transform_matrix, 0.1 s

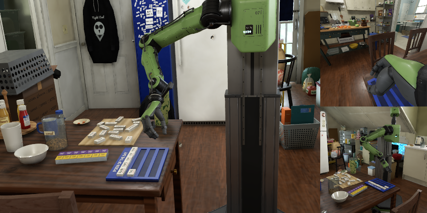R 368 -362 169, 32 44 -84, 78 -62 -3, 29, tips 15 25 124, 24 69 126, 6 69 126, -10 40 66. Base. Camera 1598 -25 653, -93 -25 -28, -24 97 -7
matrix: 0.531 0.785 0.320 0.368 0.648 -0.619 0.443 -0.362 0.546 -0.028 -0.837 0.169; gripper: 0.029; thumb: 0.015 0.025 0.124; index: 0.024 0.069 0.126; middle: 0.006 0.069 0.126; ring: -0.010 0.040 0.066
base: 0.000 0.000 0.000

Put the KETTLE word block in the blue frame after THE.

matrix: 0.529 0.785 0.323 0.368 0.648 -0.619 0.444 -0.361 0.548 -0.026 -0.836 0.169
base: -0.006 0.000 -0.029
